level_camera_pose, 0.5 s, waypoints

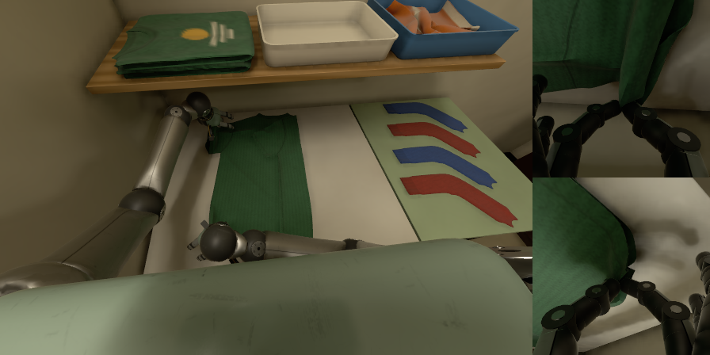R -170 620 154, -30 91 30, -70 0 -71, 0, tips 0 -10 145, 23 78 145, 0 6 147, -23 77 145. L -231 581 631, -6 84 54, -99 -1 -10, 0, tips 0 11 146, 23 -77 145, 0 -7 148, -23 -77 145. Base. Head -6 59. Camera 1413, 0 86 52, 100 0 0
R458655288470591530430500429000t500500500i500500500m500500500r500500500 L442645408494584554401499490000t500500500i500500500m500500500r500500500 B500500500 E500500

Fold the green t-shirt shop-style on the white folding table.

R460654288472591531422497438001t500517492m500475486r500501500 L453637408493578562401499490000t500481491i500500501m500527485r500500501
